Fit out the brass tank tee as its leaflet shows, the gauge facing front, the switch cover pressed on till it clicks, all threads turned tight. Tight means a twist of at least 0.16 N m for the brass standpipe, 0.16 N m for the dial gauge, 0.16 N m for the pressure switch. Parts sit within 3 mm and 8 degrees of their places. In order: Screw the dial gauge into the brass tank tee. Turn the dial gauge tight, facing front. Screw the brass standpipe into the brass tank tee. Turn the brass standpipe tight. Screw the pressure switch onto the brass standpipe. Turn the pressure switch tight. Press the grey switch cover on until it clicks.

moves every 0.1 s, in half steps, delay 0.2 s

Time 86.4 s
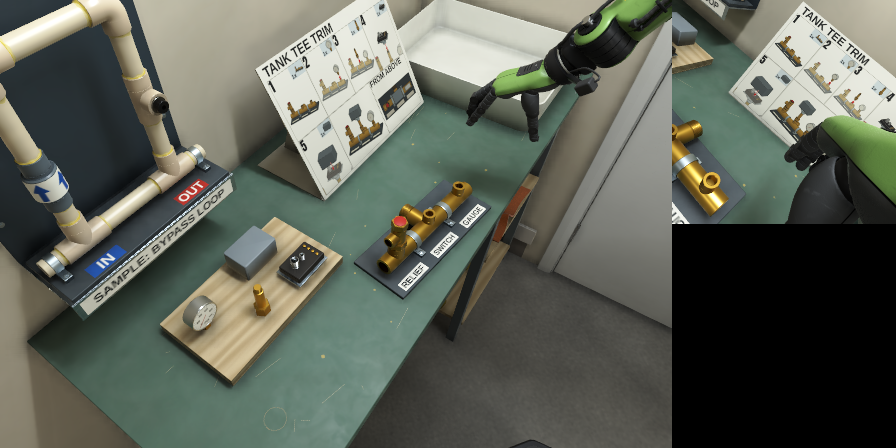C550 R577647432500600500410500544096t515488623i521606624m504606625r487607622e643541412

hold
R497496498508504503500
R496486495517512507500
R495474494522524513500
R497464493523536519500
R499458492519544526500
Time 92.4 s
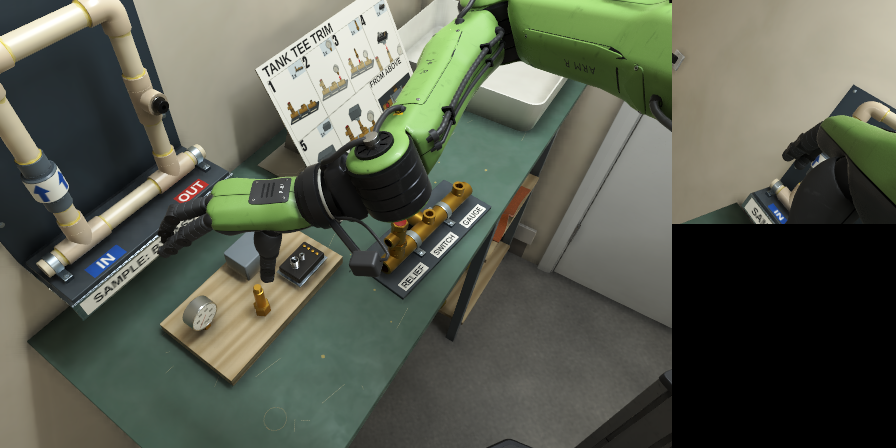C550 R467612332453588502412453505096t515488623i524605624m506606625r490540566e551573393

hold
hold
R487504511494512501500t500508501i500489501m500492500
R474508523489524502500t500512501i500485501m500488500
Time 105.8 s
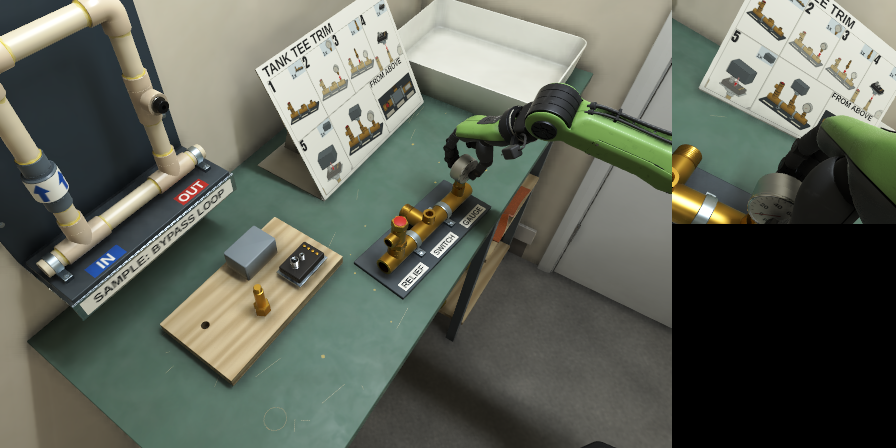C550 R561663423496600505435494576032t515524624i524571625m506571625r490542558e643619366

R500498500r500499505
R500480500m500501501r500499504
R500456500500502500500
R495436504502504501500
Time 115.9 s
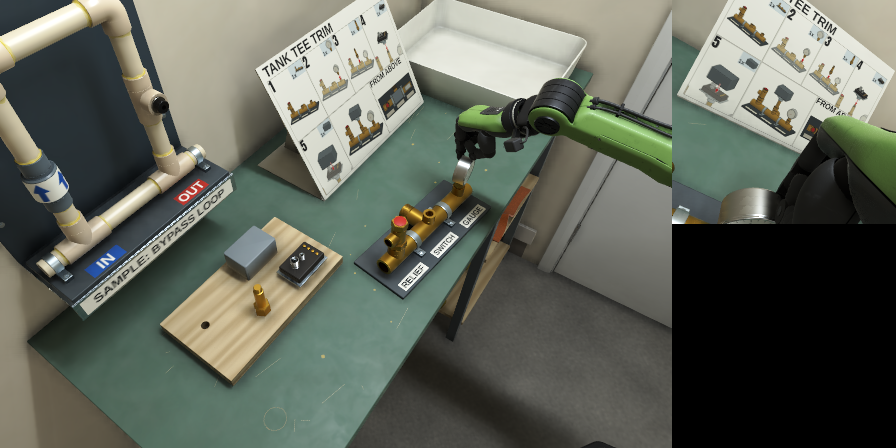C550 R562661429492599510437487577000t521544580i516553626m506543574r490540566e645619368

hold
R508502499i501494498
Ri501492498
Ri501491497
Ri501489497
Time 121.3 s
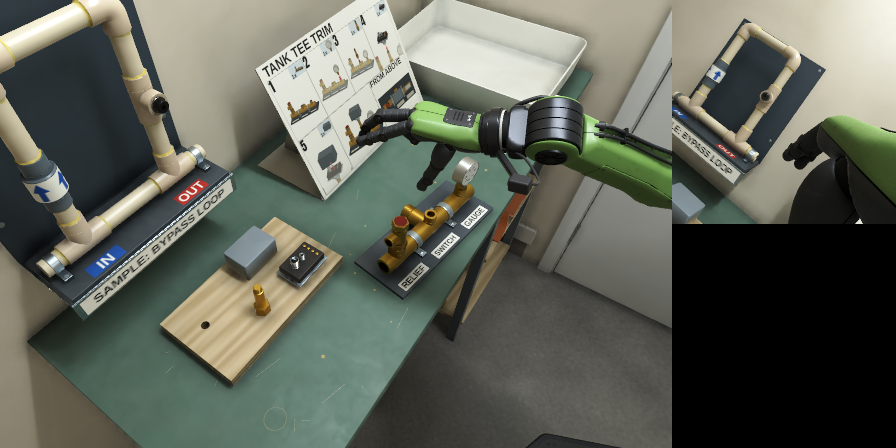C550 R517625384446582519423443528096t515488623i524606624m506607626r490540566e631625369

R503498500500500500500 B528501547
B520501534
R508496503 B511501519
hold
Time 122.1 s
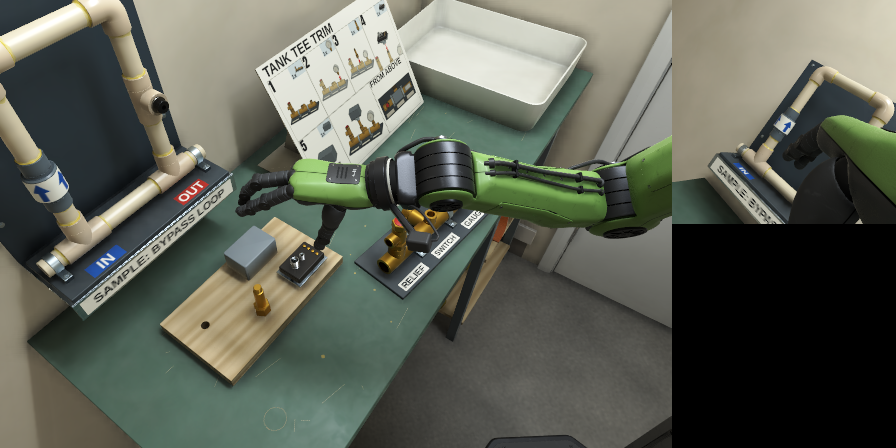C550 R483625357443582508419443511096t515488623i524606624m506607626r490540566e598625365

R479516502496508488500t500510502i500495501m500495500
R463532508493514475500t500517502i500488501m500488500
R453546508490516469500t500516501i500488501
R453552508490516466500t500511500m500489500
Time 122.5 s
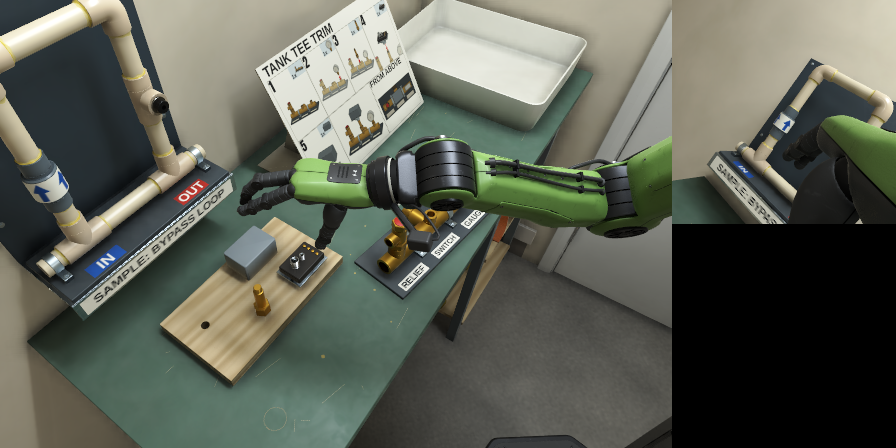C550 R482627357446583508418445513096t515489623i524604625m506606625r490540566e596625364

R458554507491514464500t500509499i500492499m500488500
R463554508491512464500t500514500i500490500m500488500
R467560506491510464500t500514500i500490500m500488500
R469564502491510464500i500489500m500488500
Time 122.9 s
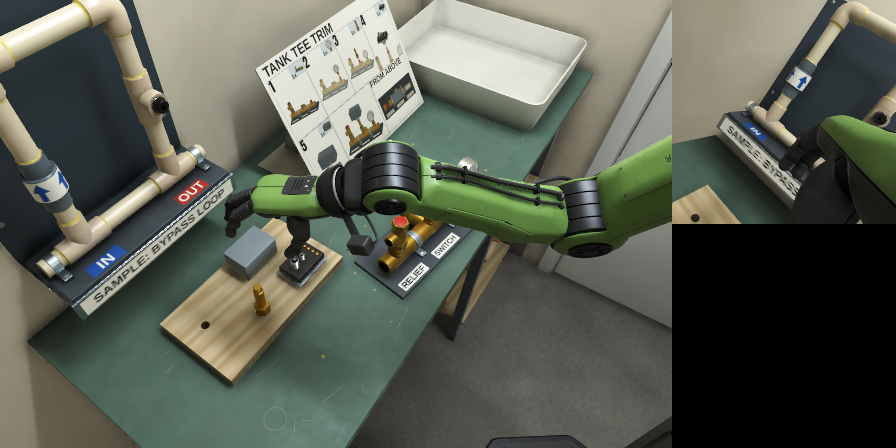C550 R473637359468594507409467526069t515507625i524591626m506591626r490540566e581624356

R476570500492508467500t500502500i500489500m500493500
R480570500494504471500t500502500i500495500m500495500
R490564500t500499500
R499550502499500494500t500508499i500497499m500494499r500500499
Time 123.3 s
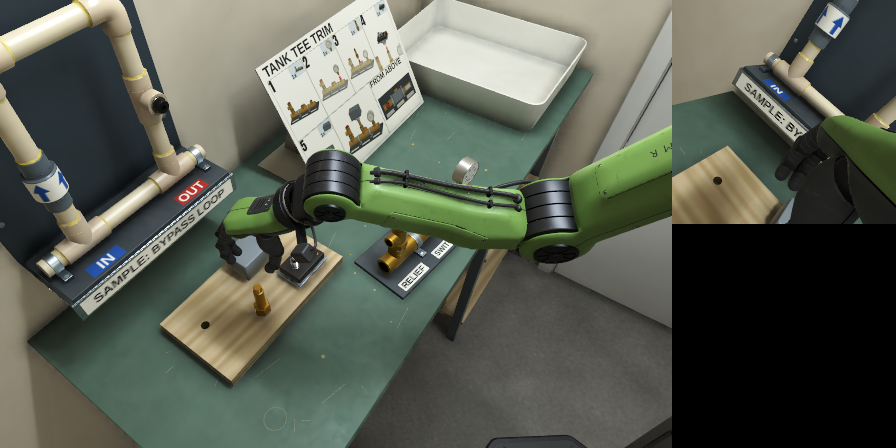C550 R468651359492600502406492534042t515520625i524577626m506576626r490540566e567619351

R503530502t500501500i500498500m500498500r501500500
Rt500508499i500494499m500496499r500500499
R500500500t500497500i500499500m500501500r500500501
hold
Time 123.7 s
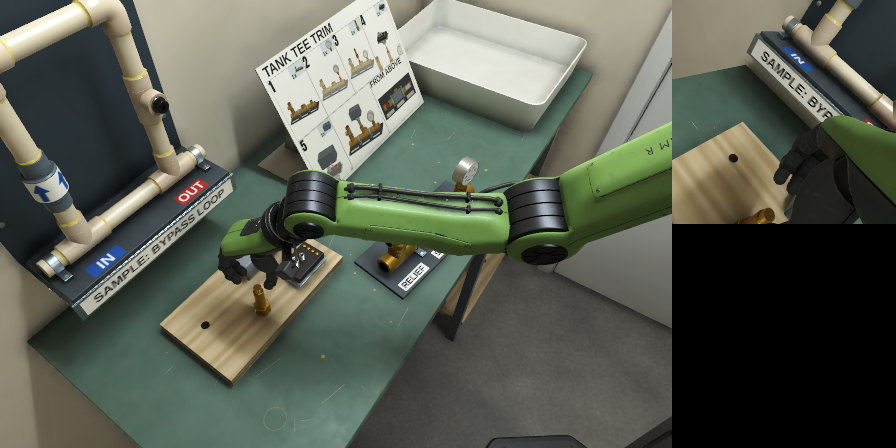C550 R467662359501600500406501534034t515524624i523573625m506572625r490540565e563617349

R500502500
R503516500500498500500i500501500
R507532500
R508542499500498500500
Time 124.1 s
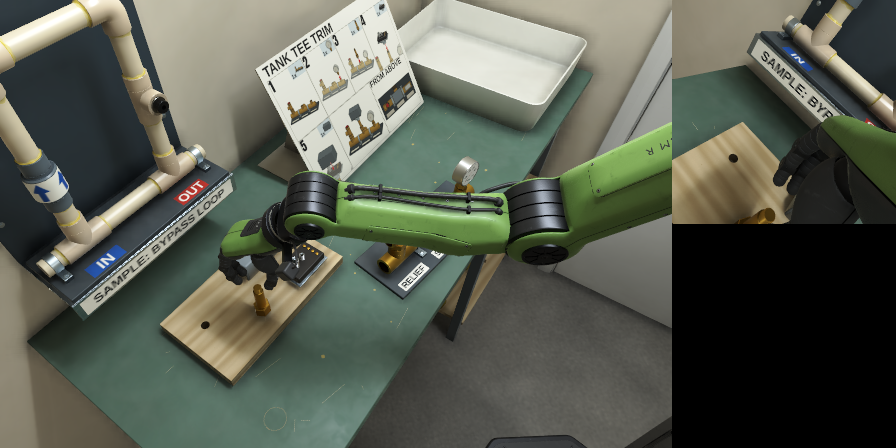C550 R467662359500600500406500534036t515521624i524572625m506572625r490540566e563617349

R503544500500498500500t500504500i500496500m500496500
R501538498500496500500t500503500i500499500m500499500r500500499
R498530499t500509499i500496500m500496499r500500498
R500516500t499500500i501500500m501500500r501500500
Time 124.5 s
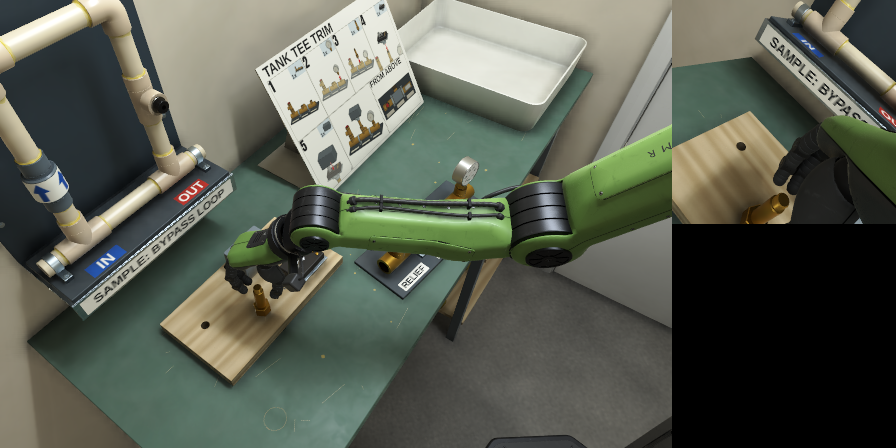C550 R468670359501600500406501533035t515521624i524572625m506572625r490540566e564618348

Rt500505499i500497499m500497499r500500499
Rt500499501i500499500m500499501r500500501
Rt500503500i499498500m500499500
R500500500t500500501i500499501m500499501
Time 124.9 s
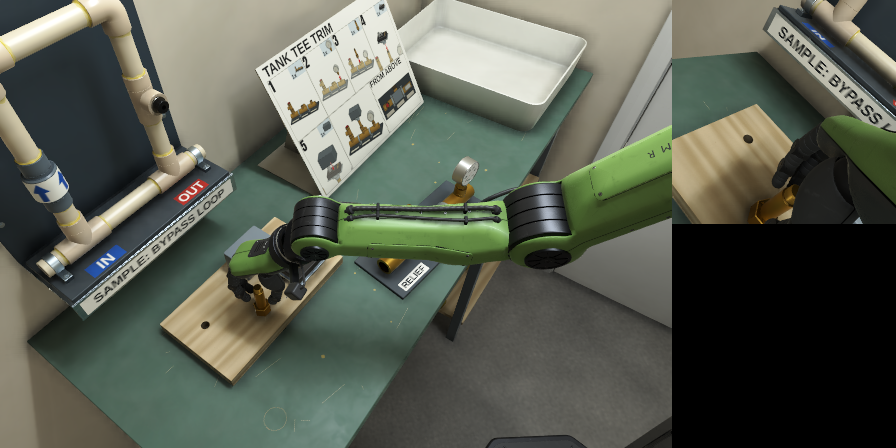C550 R468674359501600500405500532027t515527624i524568625m506569624r490540565e564618348

Rt500504500i500496500m500495500
Rt500504500i500496500
Rt500505500i500495500m500495500
Rt500504500i500496500m500495500
Rt500504500i500496500m500495500
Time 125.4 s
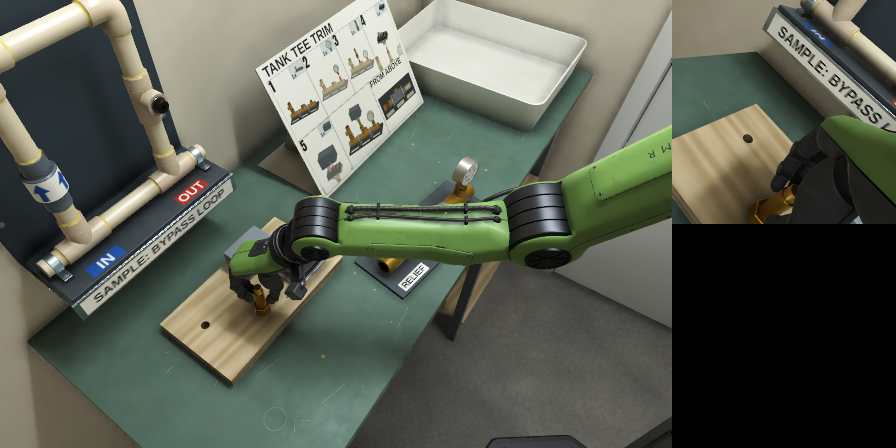C550 R468674359500600500405500532018t515531624i524564625m506564625r490540566e564618348

Rt500504500i500495500m500495500
Rt500502500i500495500m500499500
Rt500503499i500499499m500498499
Rt501510496i499497498m500495497r500500498
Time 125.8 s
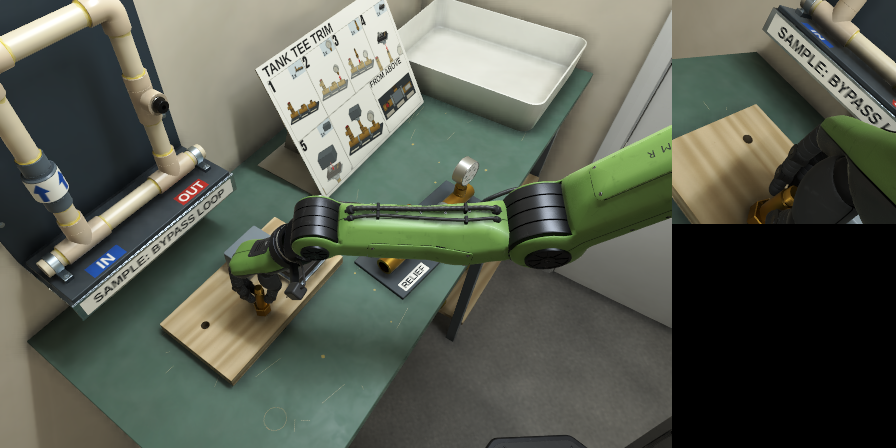C550 R468674359500600500405500532011t515534625i524560626m506560626r490540566e564618348

Rt501515495i499495498m499493497r500500497
Rt501512496i499495498m499494497
Rr500500497
Ri499494498r500500497
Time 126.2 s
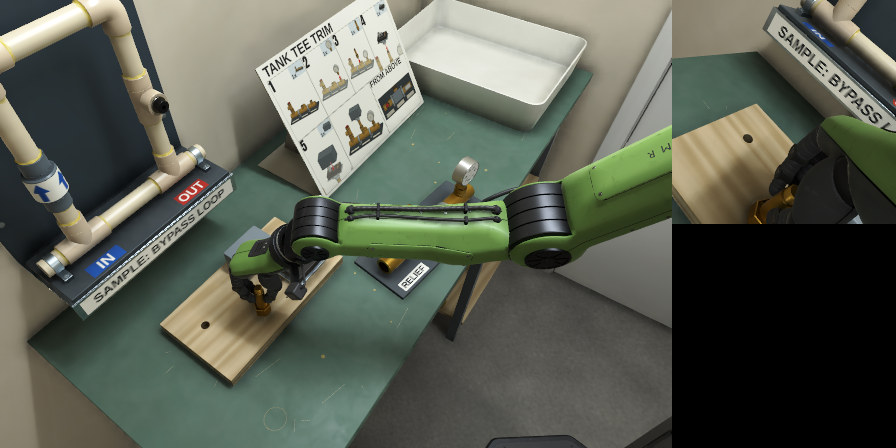C550 R468674359501600500405500532009t516535624i524560625m506560625r490540564e564618348

hold
Rr500500497
Rt501512496
Rm500494498r500501497
Ri498493498
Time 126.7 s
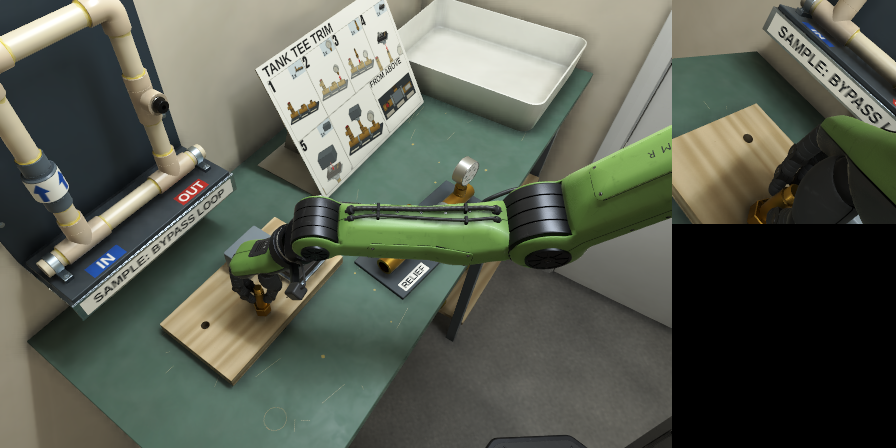C550 R468674359501600500405500532009t516536624i524560625m506559625r490540560e564618348

R500498500r500501498
Rt501513496r500501499
Rr500501499
R500498500m500494497r500501499
